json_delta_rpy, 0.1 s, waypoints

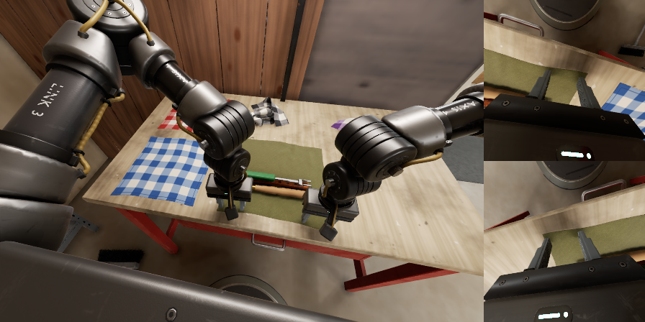R 356 -151 843, 0 0 -100, 4 100 0, 52. L 359 89 843, 0 0 -100, -6 100 0, 51. Base. Camera 126 14 1338, 63 12 -77, 18 -98 0

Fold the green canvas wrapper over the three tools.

{"right": {"position": {"x": -2.5, "y": 0.5, "z": -4.1}, "rotation": {"roll": 0.0, "pitch": 0.0, "yaw": -0.3}}, "left": {"position": {"x": -1.9, "y": -0.5, "z": -4.1}, "rotation": {"roll": 0.0, "pitch": 0.0, "yaw": 0.3}}, "base": {"forward": 0.1, "left": 0.0, "turn_left": 0.0}}
